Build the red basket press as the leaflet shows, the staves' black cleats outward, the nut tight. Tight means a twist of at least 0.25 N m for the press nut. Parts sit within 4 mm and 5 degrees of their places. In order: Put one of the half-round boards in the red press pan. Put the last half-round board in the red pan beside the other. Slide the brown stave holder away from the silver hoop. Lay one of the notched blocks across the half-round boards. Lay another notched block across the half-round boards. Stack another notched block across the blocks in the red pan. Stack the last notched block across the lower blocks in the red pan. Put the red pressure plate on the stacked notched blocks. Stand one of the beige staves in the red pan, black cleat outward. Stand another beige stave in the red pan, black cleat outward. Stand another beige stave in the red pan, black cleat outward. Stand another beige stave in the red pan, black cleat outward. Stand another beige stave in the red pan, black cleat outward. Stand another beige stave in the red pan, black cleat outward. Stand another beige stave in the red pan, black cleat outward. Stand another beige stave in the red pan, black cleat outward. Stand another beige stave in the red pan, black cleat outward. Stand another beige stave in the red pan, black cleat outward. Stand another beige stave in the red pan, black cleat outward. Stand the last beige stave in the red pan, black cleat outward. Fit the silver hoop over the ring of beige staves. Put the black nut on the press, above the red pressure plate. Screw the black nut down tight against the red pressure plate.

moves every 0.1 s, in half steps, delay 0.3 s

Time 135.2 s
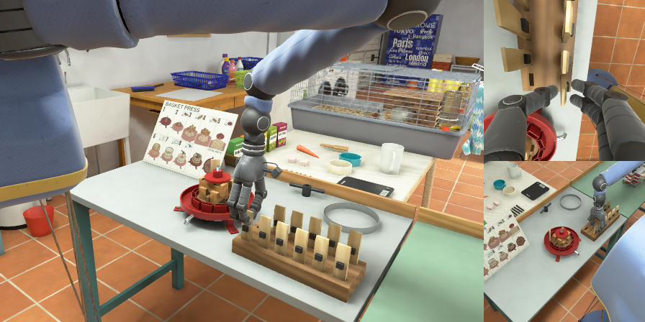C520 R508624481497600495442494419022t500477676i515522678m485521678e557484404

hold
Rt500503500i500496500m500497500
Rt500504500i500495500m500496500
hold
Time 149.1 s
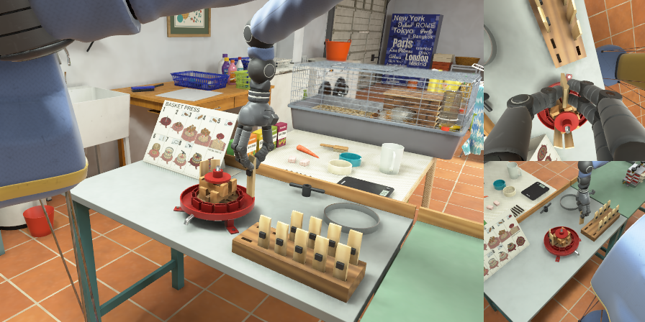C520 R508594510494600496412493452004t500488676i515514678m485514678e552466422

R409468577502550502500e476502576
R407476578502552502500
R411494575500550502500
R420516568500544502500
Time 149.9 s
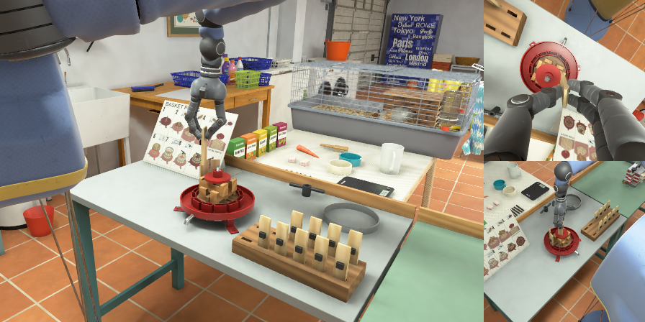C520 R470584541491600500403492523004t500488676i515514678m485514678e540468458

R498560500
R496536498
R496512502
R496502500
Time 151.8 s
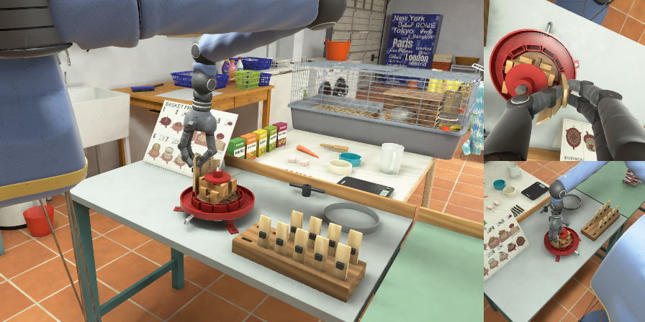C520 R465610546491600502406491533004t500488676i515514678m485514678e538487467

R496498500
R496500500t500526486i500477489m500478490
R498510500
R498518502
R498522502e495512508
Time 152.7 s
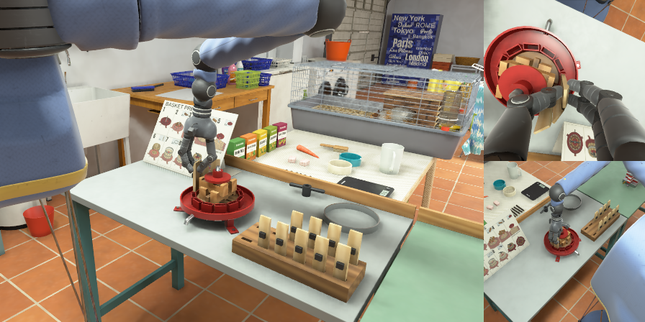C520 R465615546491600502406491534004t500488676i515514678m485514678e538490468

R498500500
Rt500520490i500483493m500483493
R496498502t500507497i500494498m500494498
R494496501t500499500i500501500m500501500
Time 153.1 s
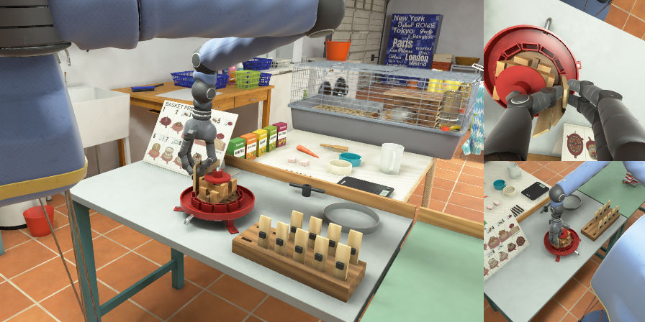C520 R465617546491600502406491534004t500488676i515514678m485514678e538490468

R494490501t500498500i500502500m500502500
R496480500t500497500i500503500m500503500
R500456498t500496500i500504500m500504500
R503436492500496500500t500492500i500507500m500507500
R515430477500488500500i500504500m500505500
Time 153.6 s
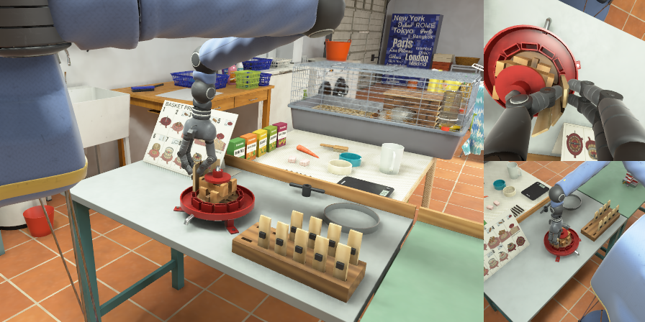C520 R465616546491600502406491534008t500485677i515516678m485515678e538490468

R527440459498478500500m500503500
R547464435498466498500e527458433
R559492416498458498500e533472419
R569508405500452500500e534484407
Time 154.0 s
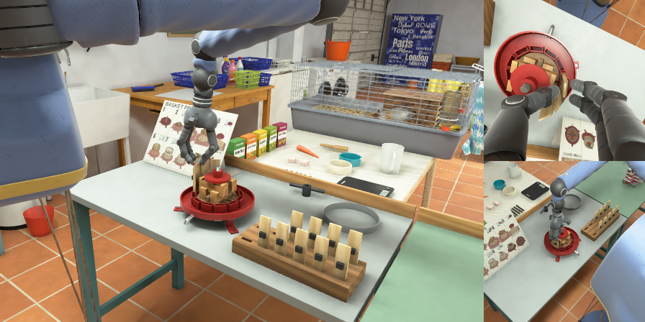C520 R466605544491600502405491530020t500479677i515521678m485521678e540483464

R571512403500450500500e533488403
R571516399498448498500
R569516401498448498500
R569514403500450498500e523492396
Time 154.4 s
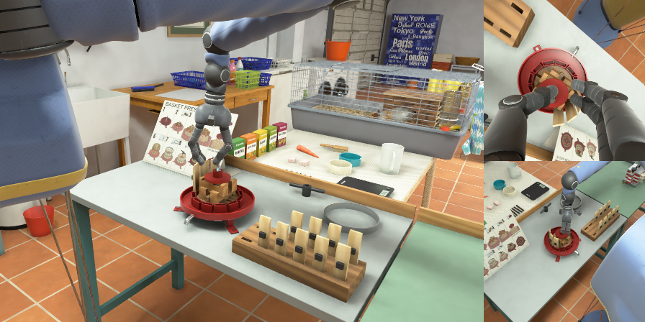C520 R479601528492600500400492501022t500477677i515521678m485522678e546476448

R569514403500450498500
R569514401500448498500
R571516399498448498500e512500393
R569518405498452498500e507500398
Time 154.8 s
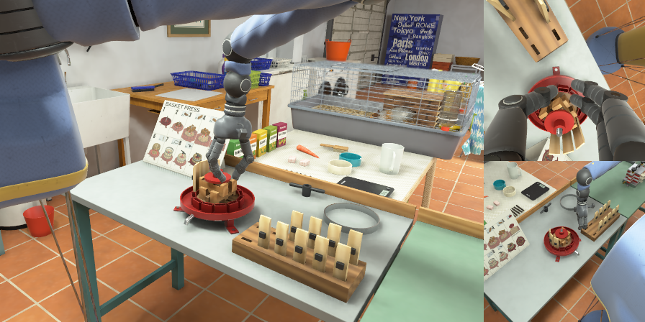C520 R495605506493600498407493464022t500477677i515521678m485522678e552474426

R562520412500454498500e503504402
R550522427500462500500
R536522448500472500500
R519518474498484498500
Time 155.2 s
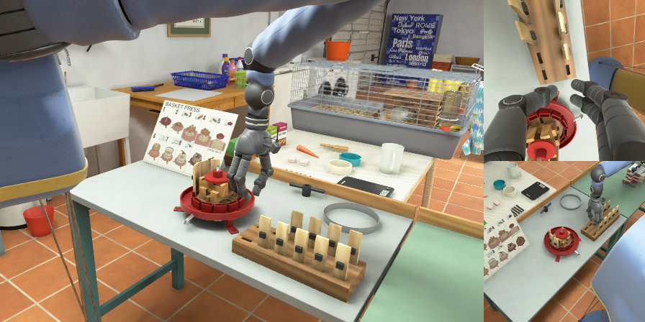C520 R511609486496600496426494433022t500477677i515521678m485522678e555473403

R505510490
R498502500
hold
hold
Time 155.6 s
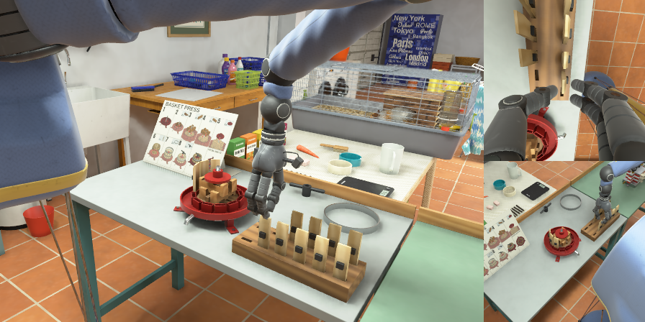C520 R519614474497600496442494419022t500477677i515521678m485522678e555475390

hold
hold
hold
R496508502
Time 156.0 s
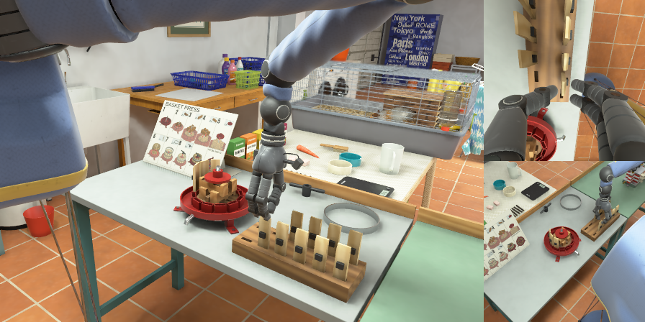C520 R520615473497600495442494419022t500477677i515521678m485522678e555476390

R494516501
R494522499
R496522500e505534490
R498524500e506548483
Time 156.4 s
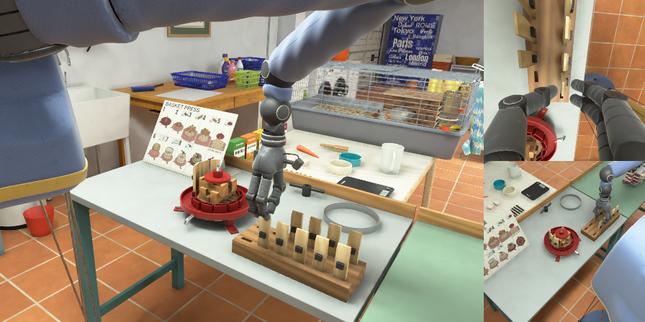C520 R520615473497600495442494419022t500477677i515521678m485522678e556476390

R498526500e503548490
R498524500e502530496
R496516502
R496508502
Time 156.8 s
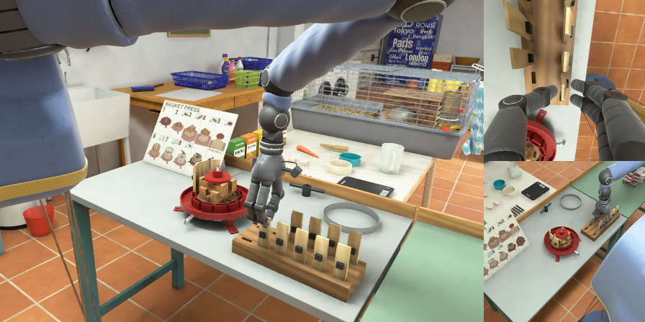C520 R519621473497600495442494419022t500477677i515521678m485522678e556483390

hold
hold
hold
Rt500505500i500495500m500495500
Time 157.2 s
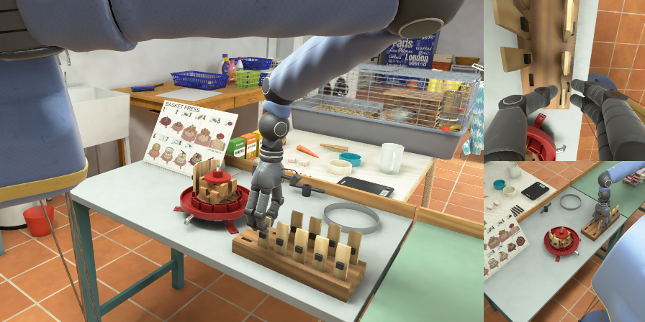C520 R519625473497600495442494419022t500477677i515521678m485522678e557487391

hold
Rt500505500i500495500m500495500
Rt500505500i500495500m500494500
Rt500505500i500495500m500494500
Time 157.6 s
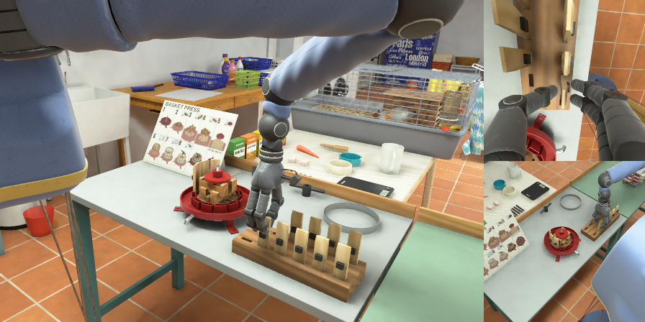C520 R519625473497600495442494419021t500477677i515521678m485521678e557487390

Rt500505500i500495500m500494500
Rt500501500i500494500m500499500
Rt500510496i500492497m500492497
Rt500521490i500485493m500484493
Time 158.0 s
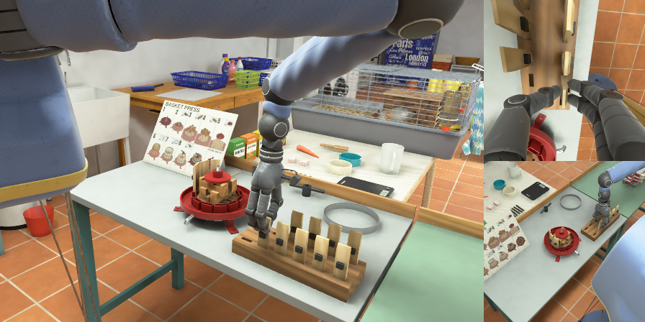C520 R519625473497600495442494419009t500484677i515515678m485515678e557487390

Rt500529484i500480489m500478489
hold
R496492502t500528485i500479490m500477489
R496478502
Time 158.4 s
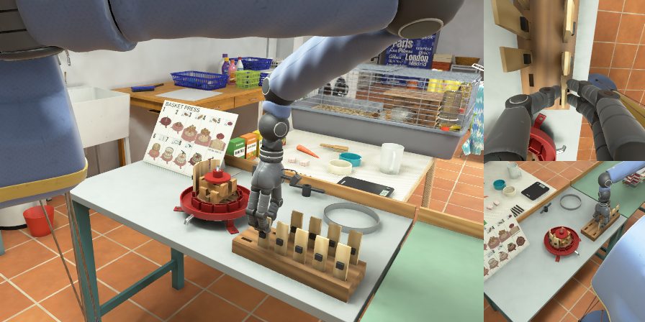C520 R519625473497600495442494419005t500485677i515512678m485513678e557487390

R498460500
R494438503
R489416511500504500500e493452491
R477410526500508500500e493446509
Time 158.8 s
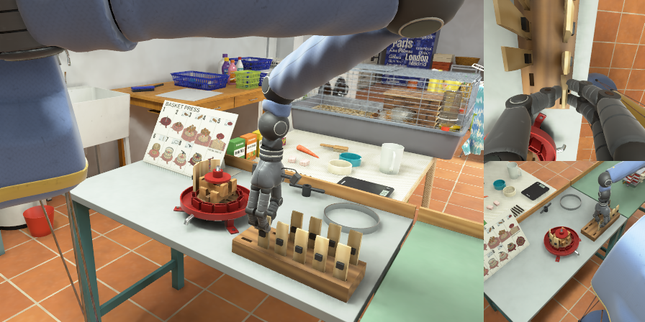C520 R519624474497600495442494419004t500486676i515512678m485512678e557486390

R461422544500514500500e494456538
R445440564498522500500e499472566
R431456579498528502500e496480590
R424466586498530502500
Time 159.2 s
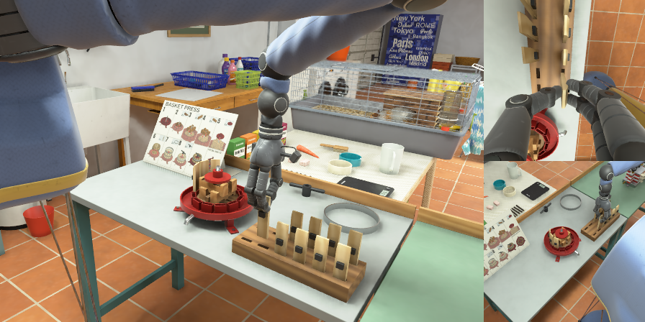C520 R517608476497600496440495420004t500486676i515512678m485512678e556477389

R422468588498530502500
R420466588500532502500e485492601
R422468586500532500500e481488599
R422468586500530500500e479492596
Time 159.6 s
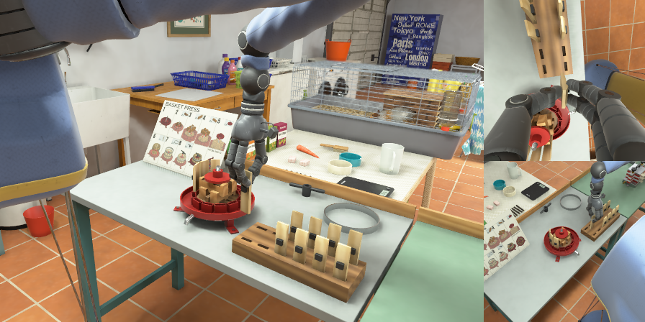C520 R504599491496600495426494433004t500486676i515512678m485512678e554471408

R422466590500530502500e474490596
R422468588500532502500e461460596
R422470588500532502500e455456596
R427476583502528502500e463480580
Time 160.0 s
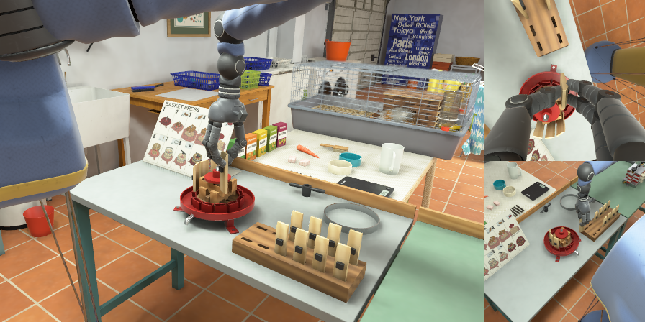C520 R487592509495600495413493452004t500486676i515512678m485512678e550468431

R434494571502526502500
R452524551502520500500
R470560533500512500500
R484578516
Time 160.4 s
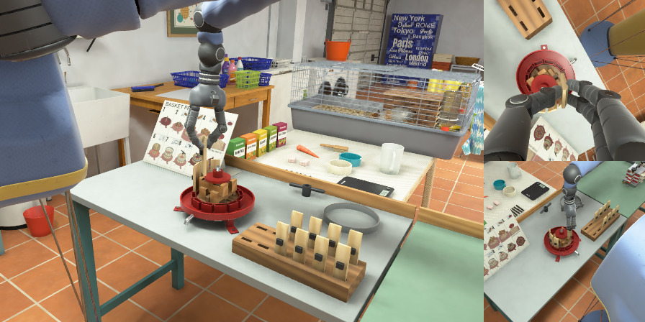C520 R471586528492600496404492472004t500486676i515512678m485512678e541461452

R493576505502502500500e504558517
R496556500e508540503
R496532498502500500500
R496510500
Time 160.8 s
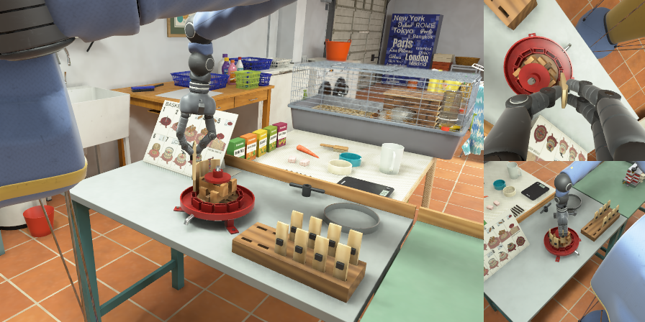C520 R464597536492600496402491482004t500486676i515512678m485512678e538470464

hold
R498498500
hold
hold
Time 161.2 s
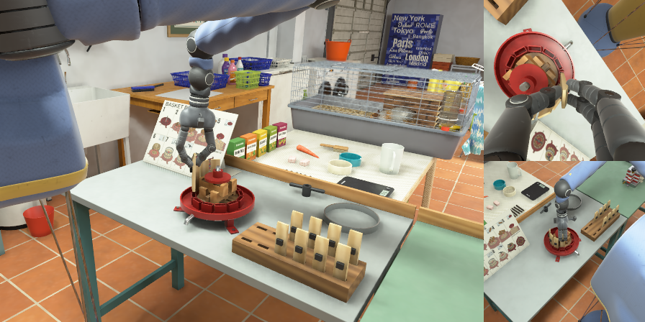C520 R464605536491600497402491482004t500486676i515512678m485512678e538476465

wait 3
R498502502500502500500
R498506504
R498512502
R496518500
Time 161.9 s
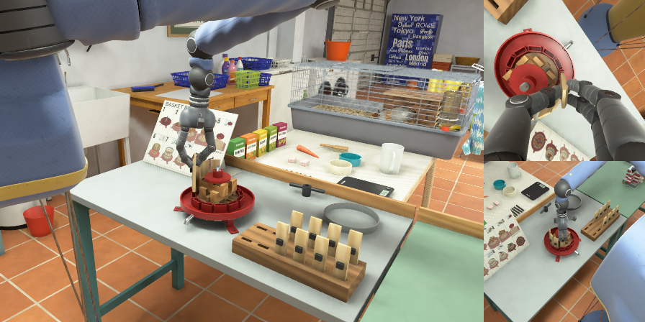C520 R464605536491600497402491482004t500486676i515512678m485512678e538476465

R496526500
R496526502
R496516502
hold
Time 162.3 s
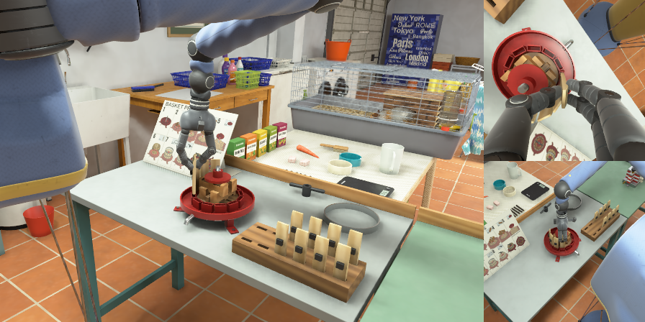C520 R464608536491600497402491483004t500486676i515512678m485512678e538478465

R498496500
hold
R498498500
R496508502
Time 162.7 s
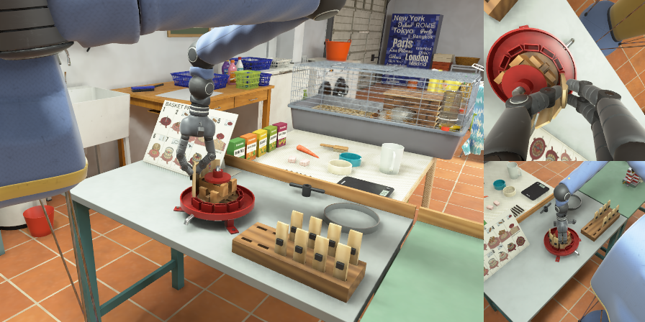C520 R464612536491600497402491483004t500486676i515512678m485512678e538481466

R496520502
R498522500
R498518500
R498510500
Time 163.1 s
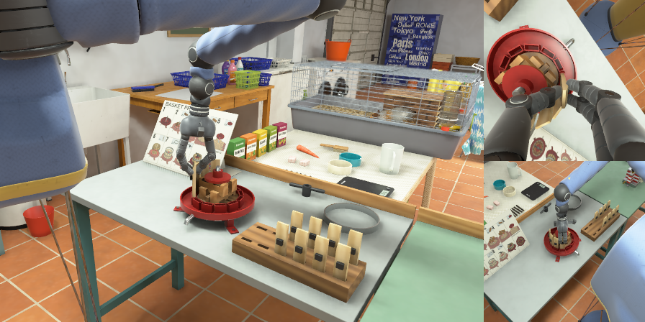C520 R464613536491600498402491483004t500486676i515512678m485512678e538482466

hold
hold
R494498499t500514494i500489495m500488495
R494494499t500501500i500499500m500499500
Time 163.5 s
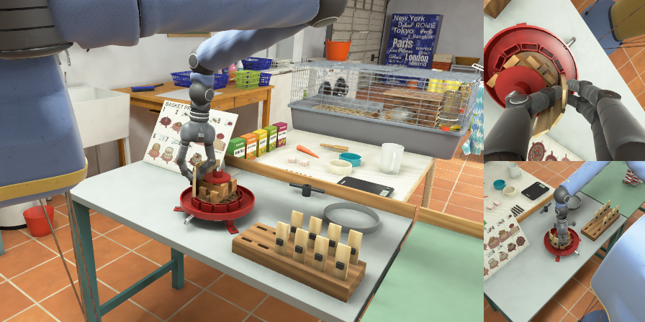C520 R464617536491600498402491483004t500486676i515512678m485512678e538485467

R494488499t500499500i500501500m500501500e500488498
R496478500t500497500i500502500m500503500
R500454500t500497499i500503499m500503499
R506432497500498498500t500493499i500508499m500508499
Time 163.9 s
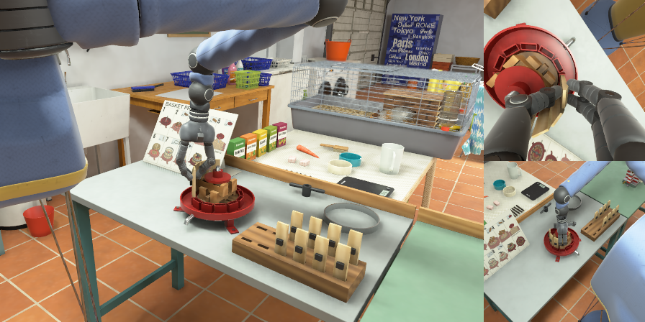C520 R464616536491600498402491483006t500485677i515513678m485513679e538485467

R524428482500492498500t500493500i500507500m500507500
R544442465500486500500t500496500m500505500e520452442
R570468449500480500500e533466419
R589492435500474500500e536480407
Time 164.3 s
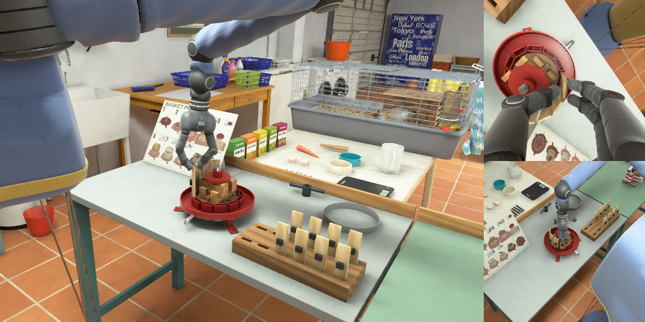C520 R465606535492600498402492482016t500480676i515518677m485518678e539478465

R598512428498472500500e537494403
R603514427500470498500e533492399
R600514428500470498500
R598512428500470498500
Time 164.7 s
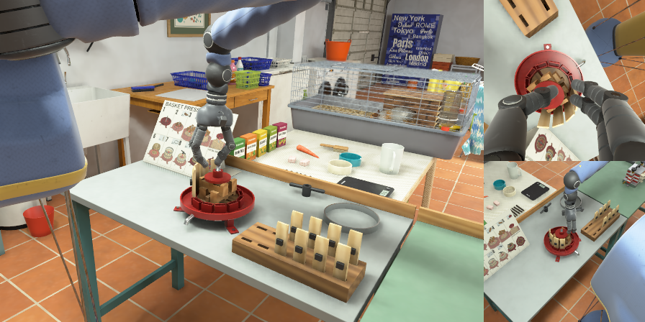C520 R481601524492600497406492466022t500477676i515521678m485522678e545470449

R601514426498470498500e520498406
R601514426500470498500e514496409
R603514427500470498500e512498407
R601514424500470498500e510502409
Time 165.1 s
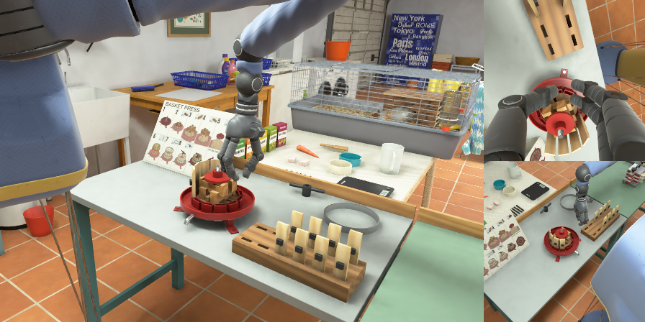C520 R504605508494600496416493446022t500477676i515521678m485521678e551469428

R599516426500470498500e507506414
R594518432500472498500e507522416
R574520448500478498500e508542430
R555522460500482498500e505540450
